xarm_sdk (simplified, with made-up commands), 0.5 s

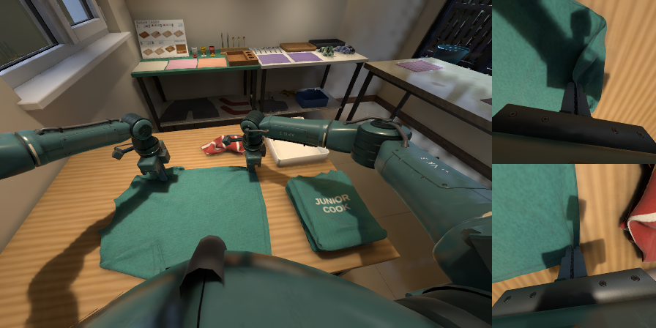R 552 -112 815, 7 0 -100, 99 -7 7, 2. L 554 203 832, 1 -1 -100, 99 -11 1, 3. Base. Head -10 46. Camera 108 -14 1311, 68 -12 -72, -17 -99 0
right.set_servo_cartesian([552.2, -111.6, 815.4, 175.8, -0.1, 86.0])
right.set_gripper_position(17)
left.set_servo_cartesian([553.9, 203.2, 832.1, 179.2, 0.2, 83.7])
left.set_gripper_position(20)
base.move(0.0, 0.0, 0.0)
head.move(-9.9, 46.1)

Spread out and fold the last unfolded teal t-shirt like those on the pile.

right.set_servo_cartesian([550.5, -111.7, 828.8, 177.6, 0.1, 85.7])
right.set_gripper_position(0)
left.set_servo_cartesian([569.2, 213.8, 888.9, 175.1, -0.2, 83.7])
left.set_gripper_position(12)
base.move(-0.1, 0.0, 0.0)
